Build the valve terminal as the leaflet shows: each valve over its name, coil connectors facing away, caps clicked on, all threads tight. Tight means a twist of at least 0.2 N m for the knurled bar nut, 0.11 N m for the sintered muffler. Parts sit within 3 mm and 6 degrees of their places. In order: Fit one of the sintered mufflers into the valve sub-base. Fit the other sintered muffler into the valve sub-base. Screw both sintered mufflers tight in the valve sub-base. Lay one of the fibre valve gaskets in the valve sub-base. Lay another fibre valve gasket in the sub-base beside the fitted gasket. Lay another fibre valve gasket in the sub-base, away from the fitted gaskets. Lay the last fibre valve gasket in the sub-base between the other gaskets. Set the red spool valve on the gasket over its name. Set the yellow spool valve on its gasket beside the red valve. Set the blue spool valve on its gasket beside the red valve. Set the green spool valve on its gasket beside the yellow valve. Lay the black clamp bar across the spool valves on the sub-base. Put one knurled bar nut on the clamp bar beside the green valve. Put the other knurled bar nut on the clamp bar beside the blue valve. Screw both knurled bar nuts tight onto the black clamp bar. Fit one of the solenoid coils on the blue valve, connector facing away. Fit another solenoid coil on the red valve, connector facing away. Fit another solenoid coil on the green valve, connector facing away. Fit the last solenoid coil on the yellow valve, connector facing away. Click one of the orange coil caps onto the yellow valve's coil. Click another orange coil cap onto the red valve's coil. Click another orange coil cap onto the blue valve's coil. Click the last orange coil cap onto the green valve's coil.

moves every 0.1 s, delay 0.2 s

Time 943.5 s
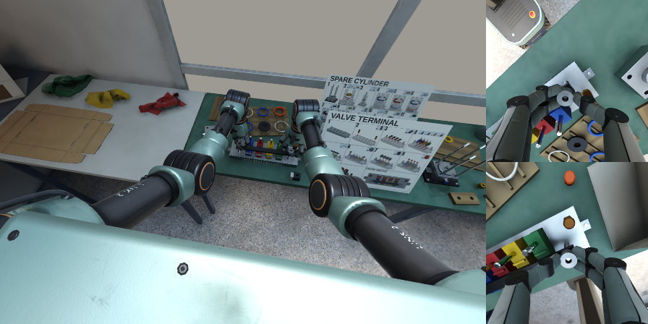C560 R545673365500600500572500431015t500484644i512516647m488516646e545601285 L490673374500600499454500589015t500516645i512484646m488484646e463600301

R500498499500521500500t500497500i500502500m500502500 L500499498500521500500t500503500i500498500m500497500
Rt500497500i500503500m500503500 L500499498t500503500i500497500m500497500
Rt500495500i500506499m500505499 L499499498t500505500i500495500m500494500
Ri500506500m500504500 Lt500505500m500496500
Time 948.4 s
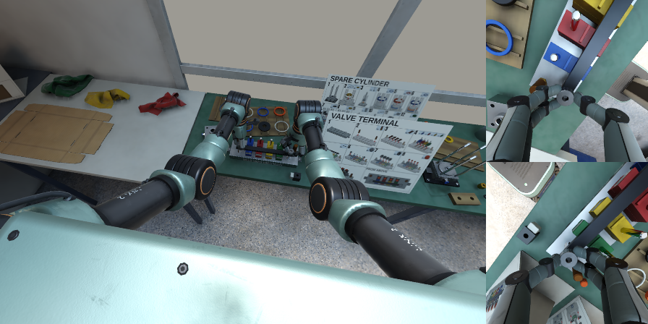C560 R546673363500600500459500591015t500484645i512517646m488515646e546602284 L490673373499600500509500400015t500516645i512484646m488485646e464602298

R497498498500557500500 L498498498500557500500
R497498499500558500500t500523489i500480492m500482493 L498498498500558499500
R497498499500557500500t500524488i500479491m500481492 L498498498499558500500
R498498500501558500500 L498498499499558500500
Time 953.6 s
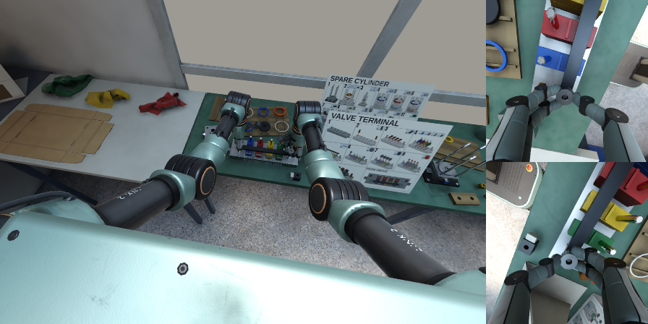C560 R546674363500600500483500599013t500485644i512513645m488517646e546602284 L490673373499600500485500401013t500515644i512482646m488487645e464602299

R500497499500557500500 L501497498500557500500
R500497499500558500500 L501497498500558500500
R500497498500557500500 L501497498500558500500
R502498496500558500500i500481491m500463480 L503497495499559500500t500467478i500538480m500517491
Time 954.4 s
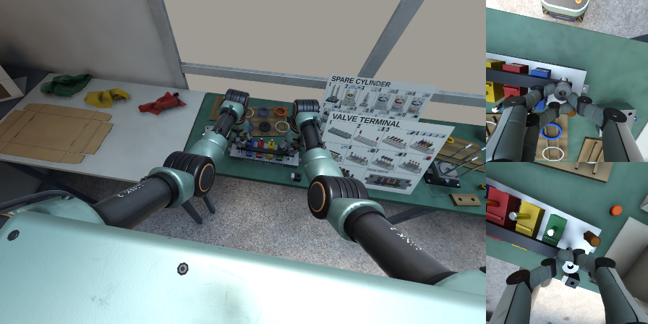C560 R545673364500600501599500513003t500489642i512496638m488522648e545601283 L490673374500600500402500519003t500510642i512476648m488504638e463601298

hold
Rt500523487i500494497m500466484 Lt500477487i500535485m500505497
R503499493500501501500t500508497i500498499m500487497 L502499491t500492497i500513497m500502499
Rt500499500i500501500m500501500 Lt500501500i500499500m500499500
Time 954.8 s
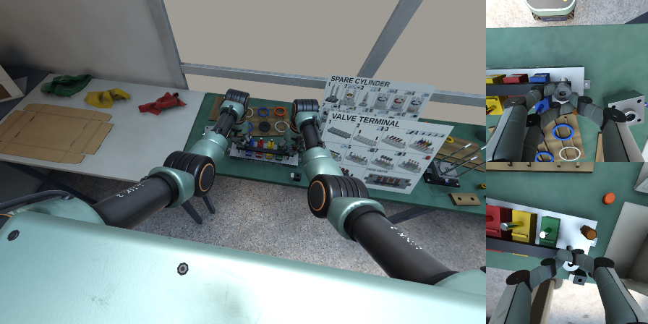C560 R545673364501600501600499508003t500488643i512494637m488522648e545601284 L490673375500600501403500525003t500511643i512477648m488505638e464601299

Rt500498500i500502500m500502500 Lt500502500i500498500m500498500
Rt500498499i500504500m500503499 L503500494499500500500t500502500i500496500m500496501
Rt500497500i500505501m500504500 L502500494t500503499i500496499m500494501
Rt500489501i500526507m500506499 Lt500511501i500494499m500474507
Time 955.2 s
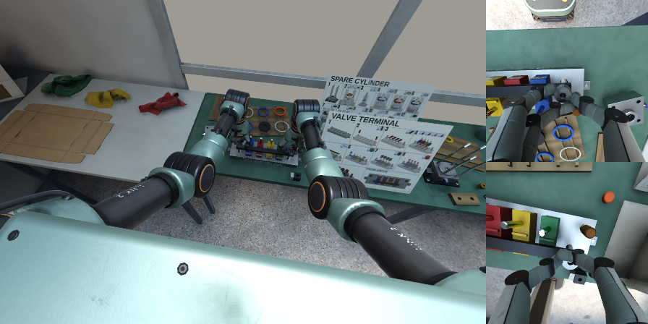C560 R545673365500600501600500507007t500485643i512495637m488524648e545601284 L490673375500600501403499526007t500514643i512475648m488505637e464601299

Rt500488502i500535509m500502499 Lt500514502i500499499m500465509
Rt500492502i500541510m500499499 Lt500509502i500502499m500458510
Ri500541508 Lm500456509
R505501492i500532504 L507498491499499500500i500506499m500454508
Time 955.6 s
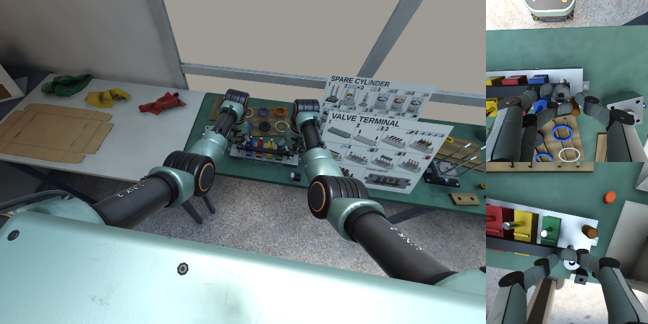C560 R544672365500600501600500507026t500475644i512508640m488529647e546601284 L489673375499600501403499525025t500525645i512470648m488497638e464601299

R506487491i500501501 L505488489499496500500i500508498m500451507
R509475486500500500500t500493500i500494500m500506500 L500477486499490499500t500504500i500506498m500443505
R516473473t500490500i500494499m500509499 L491471481499478498500t500510500i500502497m500436498
R523479461t500491500 L473476481500465500500i500494500m500490499
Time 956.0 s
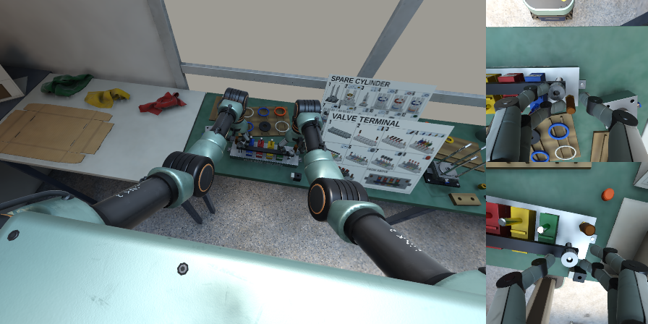C560 R546670362500600500600500507043t500473645i512540647m488527647e545605279 L488670374499600500402499520039t500527645i512468647m488475645e464603295

R525486455m500505500 L465482480500457500500i500493501m500518501
R525492452499499500500 L463487478500453500500m500527503
R527496447499498500500 L465492472499449500500i500498500m500518501
R528499443499497500500 L469497464499447500500
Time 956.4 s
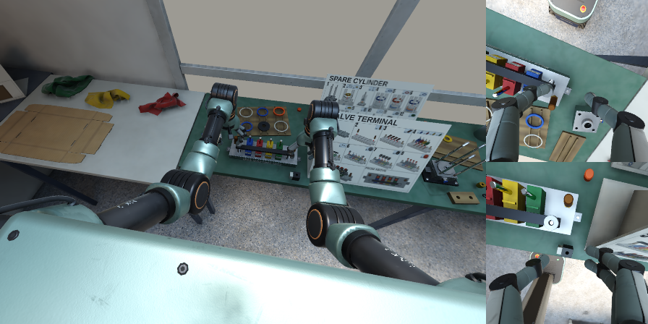C560 R555662348500600501600500507055t500464645i512536646m488535646e546617267 L477661368500600501405500468061t500536645i512466647m488451646e456613289

R527501439499497500500 L473501456500446501500
R524503439 L476504452500446501500
R516505445 L478506455500447500500m500501500
R504508457500502499500 L479508461500447500500
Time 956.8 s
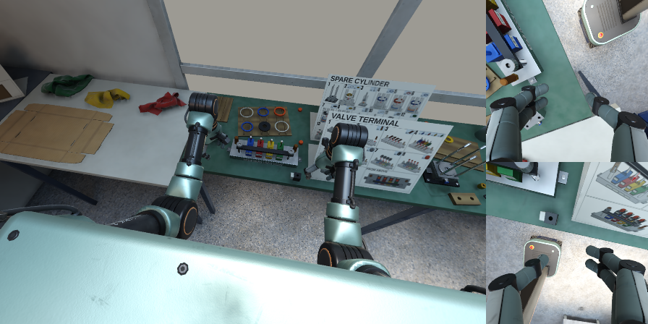C560 R567662323500600501599500510056t500463645i512536646m488536647e555626244 L464660351500600500456500410056t500537645i512464647m488463647e450623272

R496508473500504499500 L481510469499448500500
R496504488499503500500 L482513476499447500500
L484514484500446500500
L486515490500446500500
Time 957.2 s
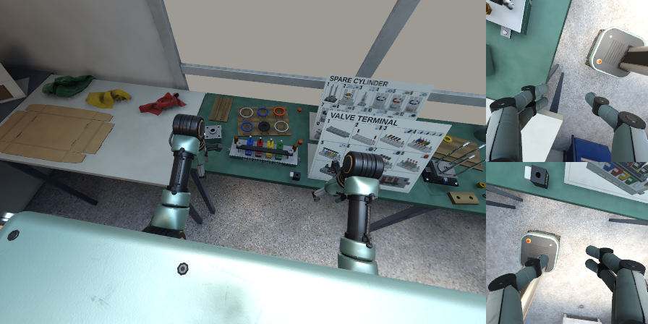C560 R568665308500600501600500507056t500463645i512536646m488536647e556628232 L455664336500600500532500405056t500537645i512464647m488464647e442627260

L488516493500447500500
L489516494500448500500
L491511496500459500500
L495505497500479500500
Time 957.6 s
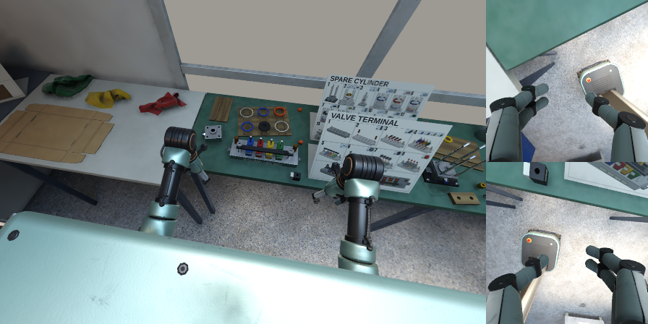C560 R568665307500600500600500507056t500463645i512536646m488536647e556628231 L449671332500600500590500456056t500537645i512464647m488464647e435628255

hold
hold
L501499500500500500500
hold
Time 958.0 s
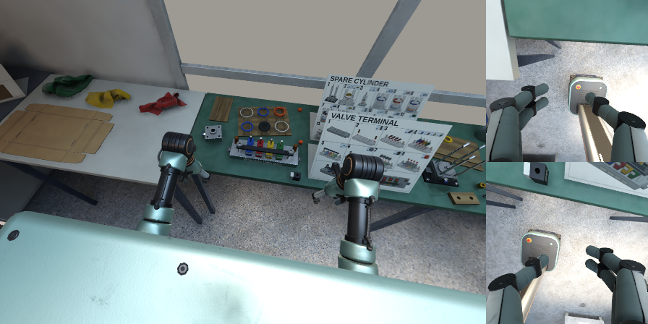C560 R569665307500600500600500507056t500463645i512536646m488536647e556628232 L448674331500600500598500483056t500537645i512464647m488464647e434628254

hold
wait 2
L499500499
hold
hold
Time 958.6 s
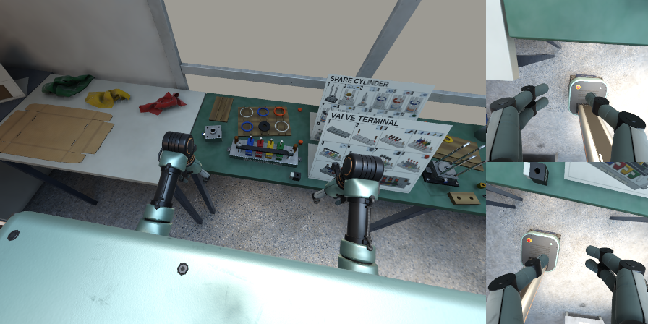C560 R569665307500600500600500507056t500463645i512536646m488536647e556628232 L448674332500600499599500483056t500537645i512464647m488464647e434628254

hold
B501498500
B502492500
B505484499
B508474499
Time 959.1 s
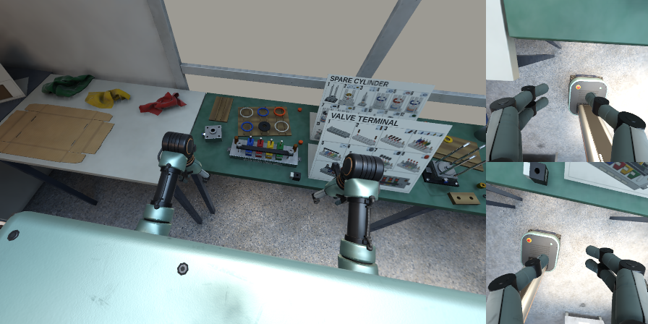C560 R569665307500600500600500507056t500463645i512536646m488536647e557628232 L448674332500600499598500483056t500537645i512464647m488464647e435628255

B512464499
B514456499
B516449498
R501500499 B517444498
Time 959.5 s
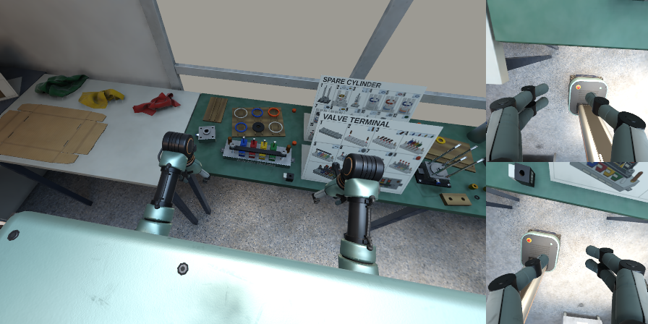C560 R569665307500600500600500507056t500463645i512536646m488536647e561628232 L448674332500600499598500483056t500537645i512464647m488464647e438628255

B519439498
B519438498
B521434498
B521434498
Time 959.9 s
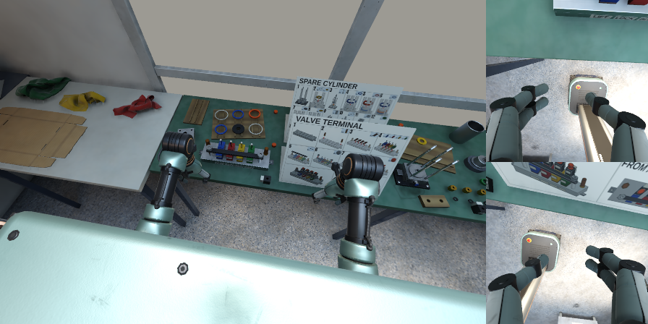C560 R569665307500600500600500507056t500463645i512536646m488536647e560628232 L448674332500600499598500483056t500537645i512464647m488464647e437628255

B521434497
B519437497
B519440498
B517445499
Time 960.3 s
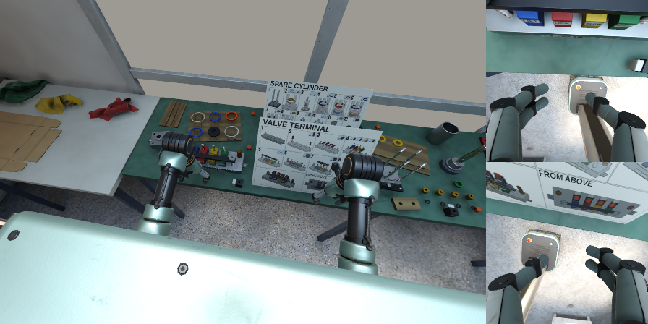C560 R568665307500600500600500507056t500463645i512536646m488536647e559628232 L447674331500600499598500483056t500537645i512464647m488464647e436628255

B515451499
B512459498
B510468498
B508475499
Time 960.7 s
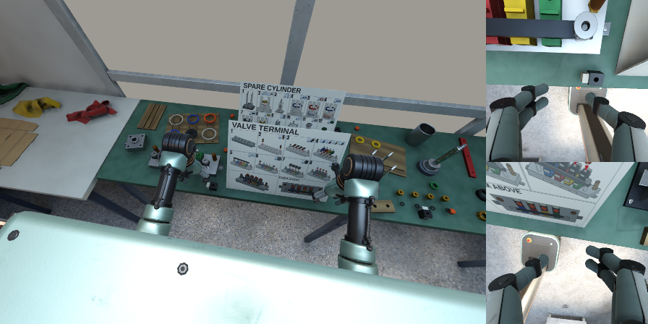C560 R568665307500600500600500507056t500463645i512536646m488536647e557628231 L447674331500600499598500483056t500537645i512464647m488464647e434628254

B505485500
hold
hold
hold
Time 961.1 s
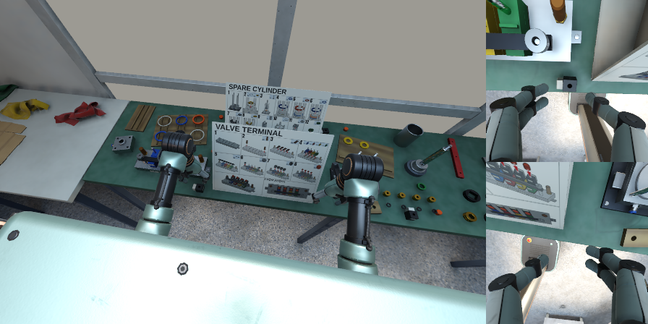C560 R568665307500600500600500507056t500463645i512536646m488536647e554628231 L447674331500600499598500483056t500537645i512464647m488464647e432628254

L496510496 B500499500
L497518495
L498514496
hold
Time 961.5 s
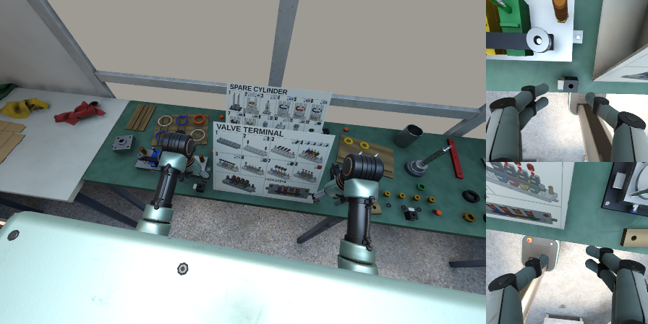C560 R569665307500600500600500507056t500463645i512536646m488536647e557628232 L447677331500600499598500483056t500537645i512464647m488464647e434628253

hold
hold
hold
hold
